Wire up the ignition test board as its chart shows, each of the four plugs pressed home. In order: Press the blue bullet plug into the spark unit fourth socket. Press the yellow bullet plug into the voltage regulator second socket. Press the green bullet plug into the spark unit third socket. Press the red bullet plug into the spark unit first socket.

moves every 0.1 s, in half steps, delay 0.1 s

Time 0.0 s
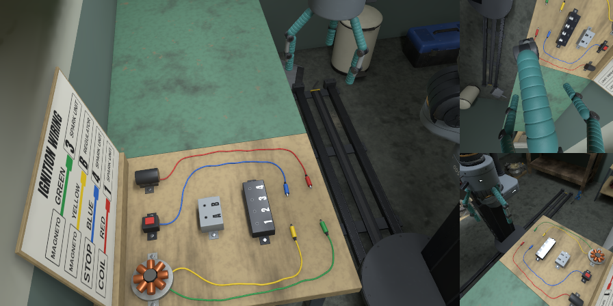C551 R538633419496600504467502406128e598573404

hold
B500495500
B500481500
B500465500
B500456501
B500456501
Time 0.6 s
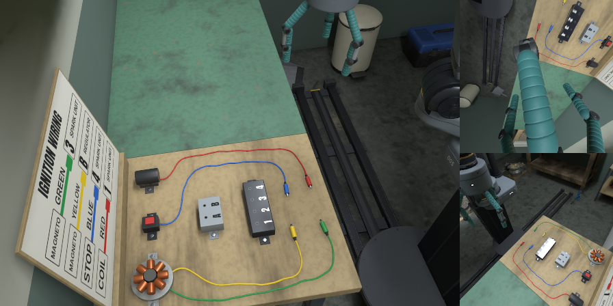C551 R537633428496600504467502406128e597573411

B500465500
B500481500
hold
hold
hold
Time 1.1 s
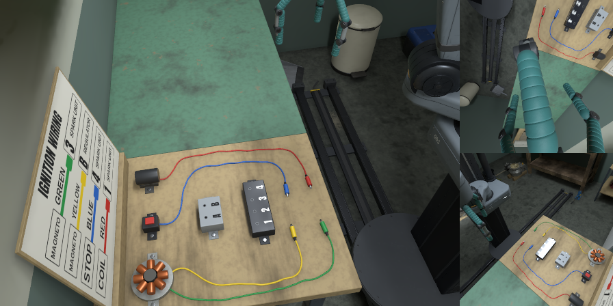C551 R535633441496600503467502406128e594573427

hold
hold
hold
hold
R497506495496492497496
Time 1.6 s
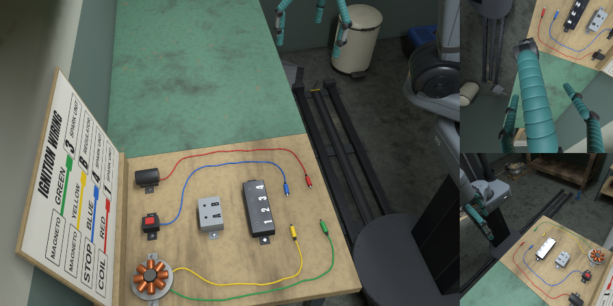C551 R535633440496600504467502406128e594573426

R494514489491484496489
R492522484487478496500
R490526481484472495482
R491528478482470496500
R491528478480470497475
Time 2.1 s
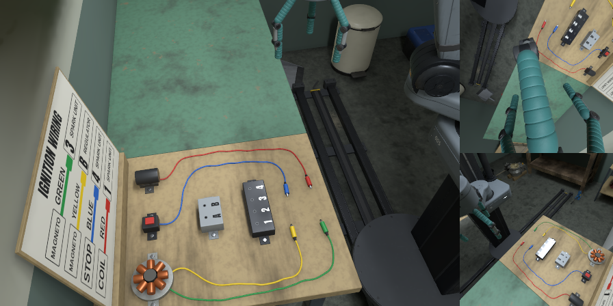C551 R533638436501600492486493401127e590574428

R492528477480470497500
R492526477481470499478
R492524477480472501500
R492524477479472502488
R493524479477472503500
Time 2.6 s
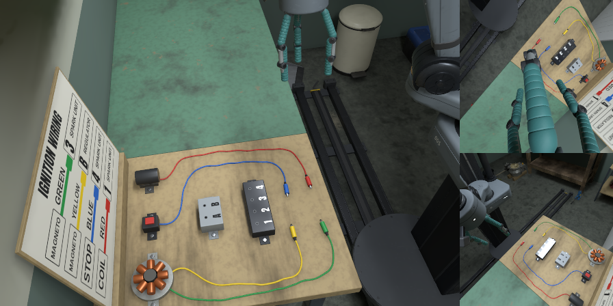C551 R531645430507597475513475404095e584576433

R492524477477472503488
R494522476478474505500
R494522476476474506488
R495520478475476508500
R493520479475476508488
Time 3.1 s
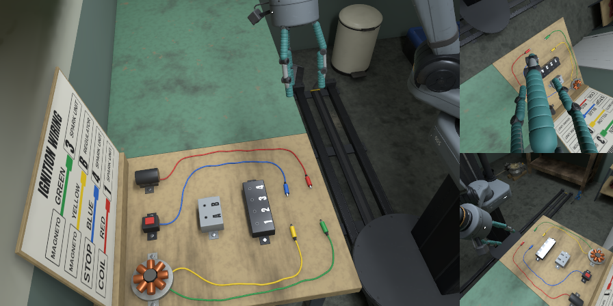C551 R529652424512589457538456419074e577579437

R493520479476476510500
R493520479475478513487
R493520479475480513500
R492518480473480514487
R492518480474482516500
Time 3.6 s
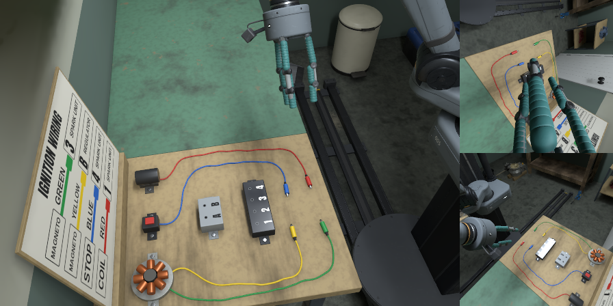C551 R527657418514579440559445441056e571584443

R493518481473484518489
R493518481474484520500
R491518482474484520500
R489518483474486520500
R490516485475490522500
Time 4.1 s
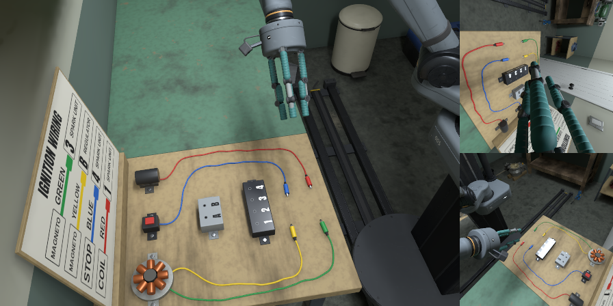C551 R525662412513564424577445466042e566590448

R491516487478492523500
R491514491480494522500
R492512493484496517500
R495508494490498512500
R498504496494498505500
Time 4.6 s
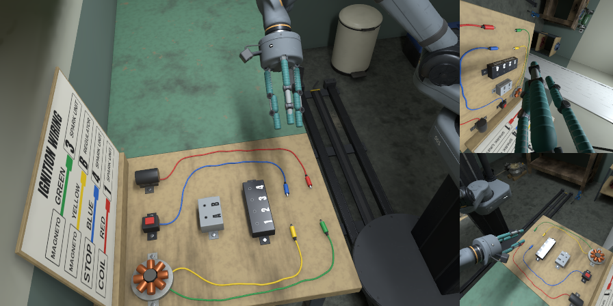C551 R522667409507551414588456481042e562596453

hold
hold
hold
hold
R500506500e506508503
R500518500e505520502
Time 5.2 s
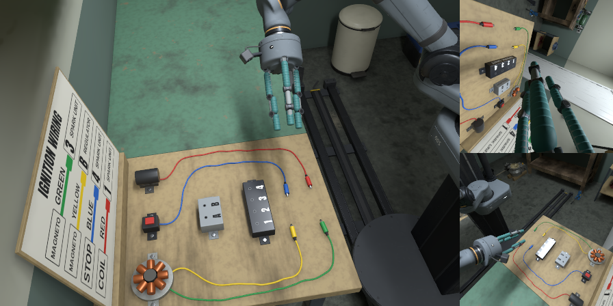C551 R522667409507550414588457482042e562597454

R501532502e503532501
R499542498500500500500e500540500
R499552498e498544501
R500548500e498542501
R500540500e500538500
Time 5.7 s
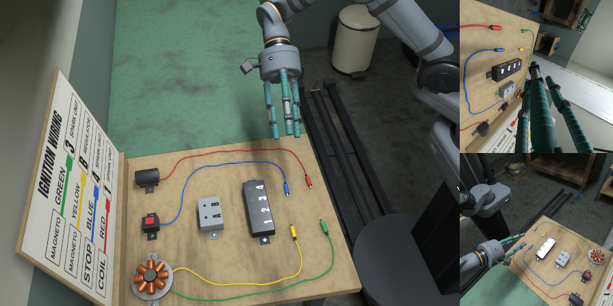C551 R522676409507550414588457482042e562606454

R500536500e502536499
R500538500e502538499
R500540500e502538499
R500540500e500540500
R500540500e500540500
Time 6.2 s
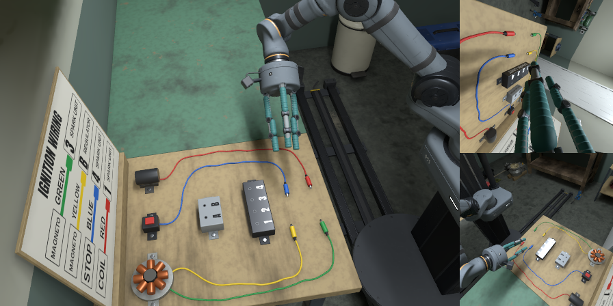C551 R522688409507550414588457482042e562619454

R500540500e500540500
R500536500e502538499
R500538500e502538499
R500540500e500540500
R500540500e500540500
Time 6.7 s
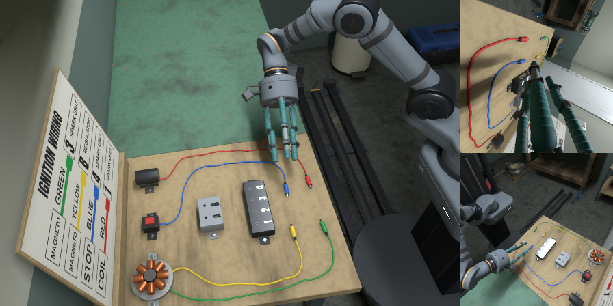C551 R522698409507550414588457482042e562627454

R498532501e504536498
R500520500e505528497
R500508500
hold
hold
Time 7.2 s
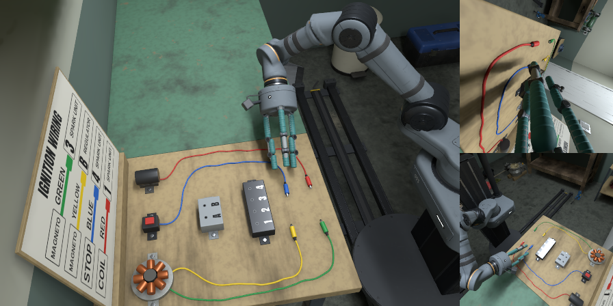C551 R522705409507550414588457482042e562636454

hold
hold
R501508484500500500495
R501516468500502500488
R503524458
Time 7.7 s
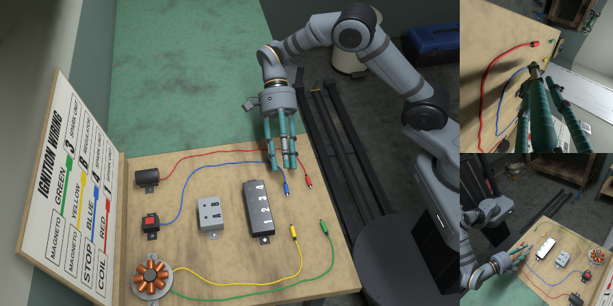C551 R522706407507550414588457482041e562635454

R503526462500502500488
R502524470
R501520479500500500492
R501514488
R501510497
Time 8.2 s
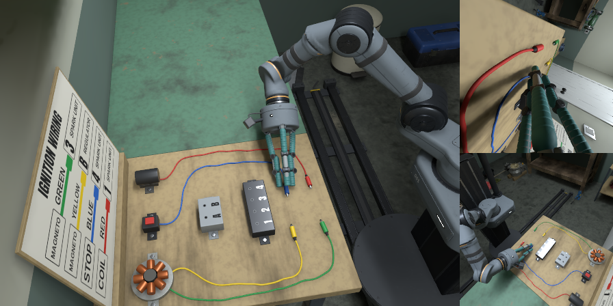C551 R523712399506550413588456481019e560635449

R500506500
hold
hold
R500506500501500502491
R500506500501500502491
R500506500502500499491
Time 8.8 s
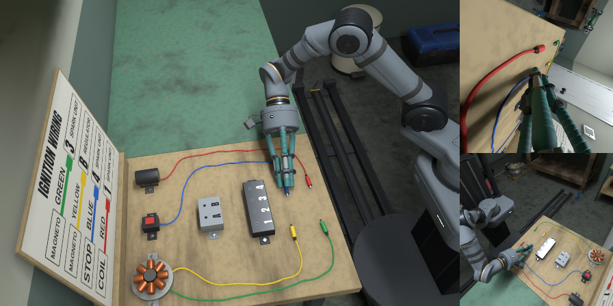C551 R523713399506549413588457482016e559636449

R497504499502500499492
R498504501500500500493
R498504501500500500493
hold
hold
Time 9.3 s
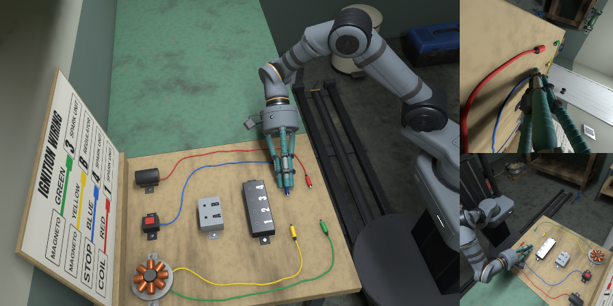C551 R523713399506549413588456482014e559636449

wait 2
R497492499505496504500
R497478499510492511500
R496466497513486516500
R495464498516480521500
R492468497518478522500
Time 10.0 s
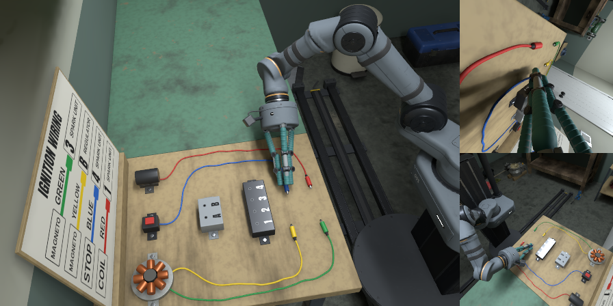C551 R522709399507555417592464484014e562632447

R490470498518478522500
R490472498517478523500
R489474497517478523500
R487476496518480522500
R485480497519480524500
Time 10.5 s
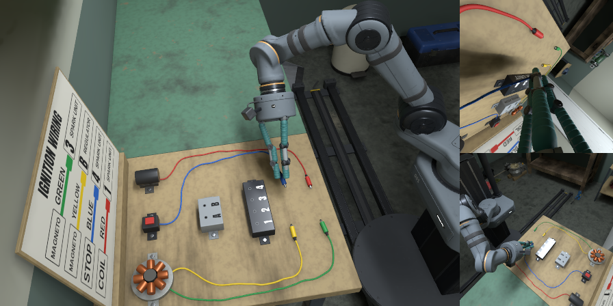C551 R520700398510570430599486500014e566626439

R486482498517478525500
R486484498517478523500
R485486497518480522500
R484488495518480522500
R484490495518478522500
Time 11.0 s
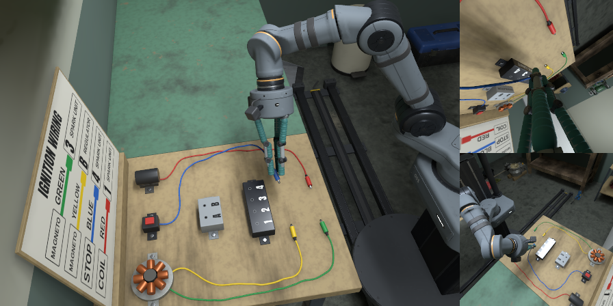C551 R515695397506583445598506519014e569622433

R482492496517478525500
R483496498517480525500
R485496497519480524500
R484498495518478522500
R484498495518478522500
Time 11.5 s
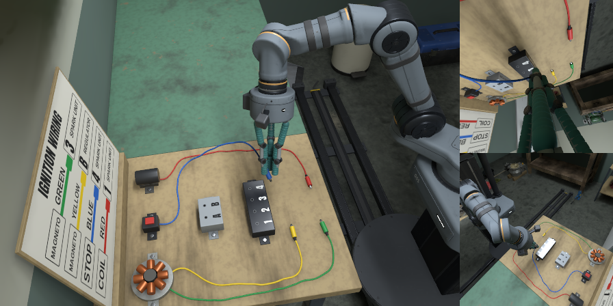C551 R511693396496592460589522540014e573619427

R485500497518480522500
R487502496519480524500
R487504496519478524500
R487506496517478525500
R487506498517480523500
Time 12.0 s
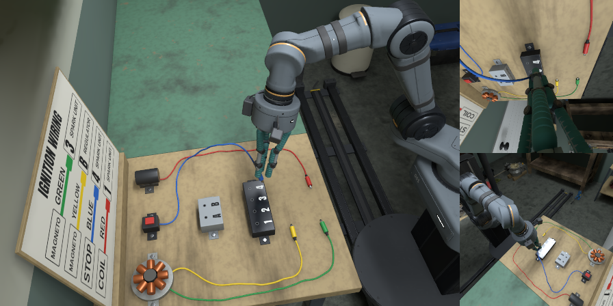C551 R506694395481595476570530564014e579616422

R490506498518480522500
R489508497519478524500
R491510496519478524500
R492508497518480522500
R494508497518480522500
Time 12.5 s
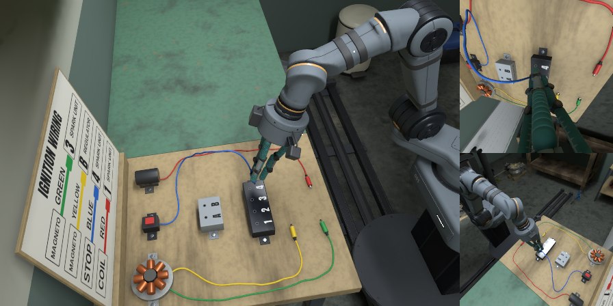C551 R504696394465593486551531580014e585614420

R496510497516480521500e521498505
R496510497514482518500e517500507
R498512501509488513500
R497512499506492508500
R499508498
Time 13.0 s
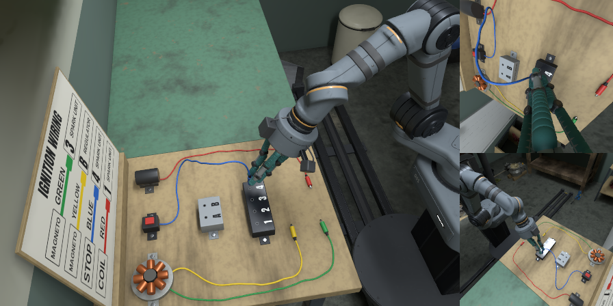C551 R502699393451587492532526591014e590613421

hold
R500500500500500500500
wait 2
R500504500
R500506500
R500508500499500498500
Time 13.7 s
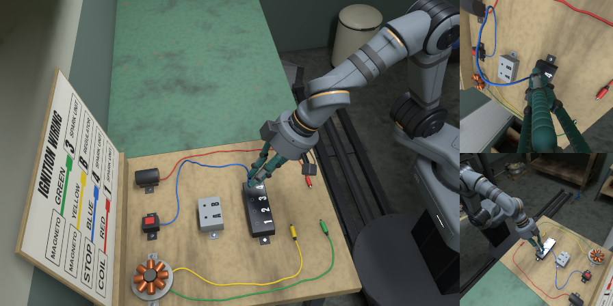C551 R502700393450586492530526592014e589613421

R500508500
R500508500
R500510500
R500514500
R500518500
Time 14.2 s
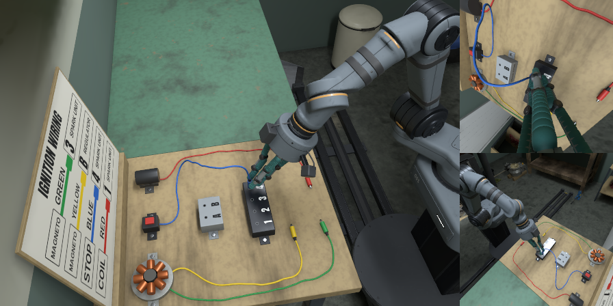C551 R502702393450586492530526592014e588614420

R500524500
R500528500
R500532500
R503528501
R503528501
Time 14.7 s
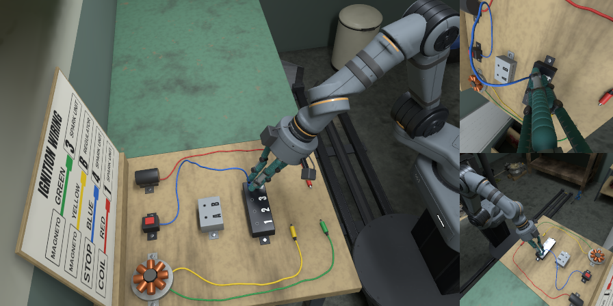C551 R502704393448585491529527592014e588614420

hold
hold
hold
R500518500
R500510500
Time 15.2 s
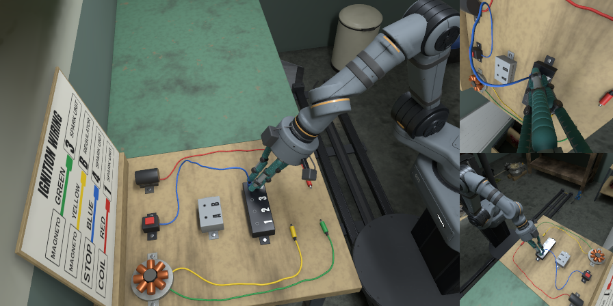C551 R502704393448585491529527592014e588614420

R500502500
R500498500
R502496499
hold
hold
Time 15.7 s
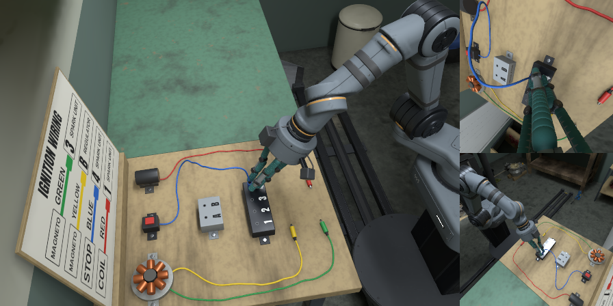C551 R502704393451587492530526592014e588614420

R502496499500500500510
hold
hold
hold
R504494500502500499503
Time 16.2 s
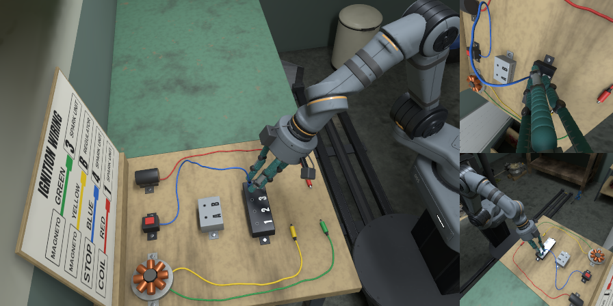C551 R502704393451587492530526592024e588614420

R516478496504498498500
R522470491509492495500
R521474489518484486500
R518482486524480481503
R515484481527478482500
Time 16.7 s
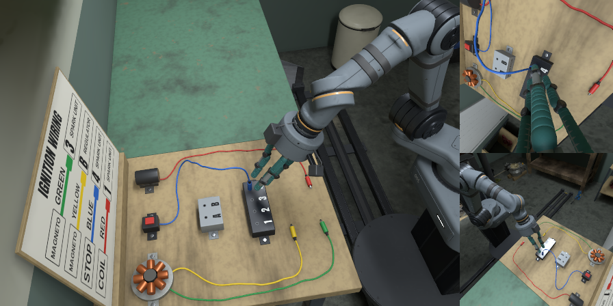C551 R506698392455589495526518595027e590613419

R517486477527478482500
R519488476527478482500
R517490476527478482503
R516492471526478480500
R517494468526478480500
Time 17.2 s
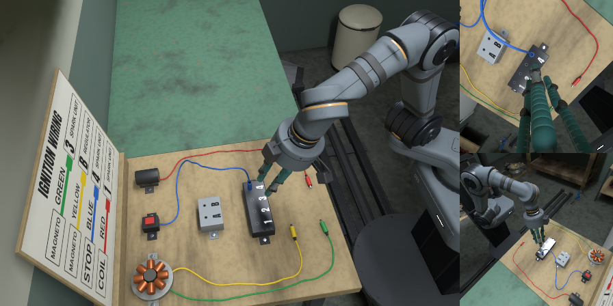C551 R511695386471595510505491599033e582615409

R519496467527478482500
R519498467527478482503
R518498466527478482500
R517500464527478482500
R517502464527478482500
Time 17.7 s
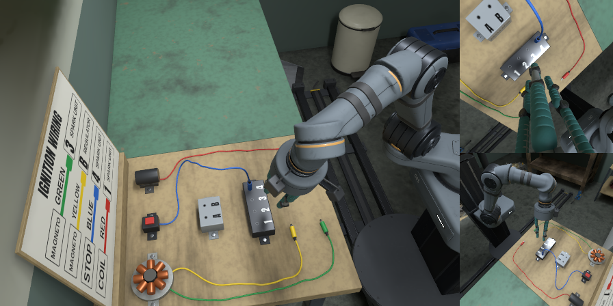C551 R516693377484595528481469593036e574618392

R517504464527478482503
R516504462527478482500
R516506462527478482500
R515508465527478482500
R515510468527478482500
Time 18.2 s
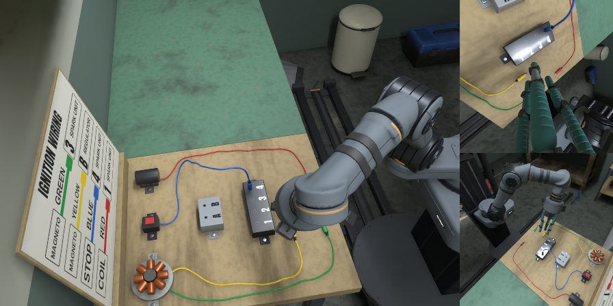C551 R521694366493586550453453575039e567625368

R513510468525478483500
R512512467525478483503
R511512469527478482500
R510514472527476482500
R509516475527476482500
